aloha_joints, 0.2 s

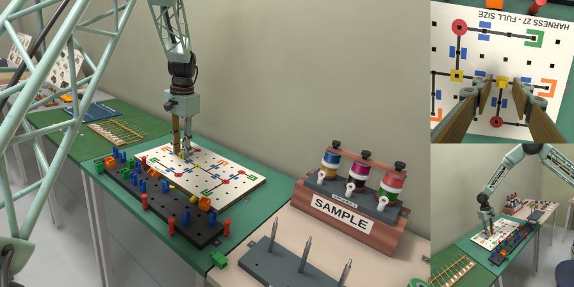R joints -34 47 90 0 44 34, 746 475 32, 0 0 -100, 0 100 0, 42. Torso joints 57. Base. Camera 103 -249 530, 69 58 -43, 67 -74 7
[-0.587, 0.812, 1.567, -0.004, 0.763, 0.591, 0.24, 0.057, 0.000, 0.000, 0.000]

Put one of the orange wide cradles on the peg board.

[-0.592, 0.786, 1.565, -0.004, 0.790, 0.596, 0.24, 0.058, 0.000, 0.000, 0.000]
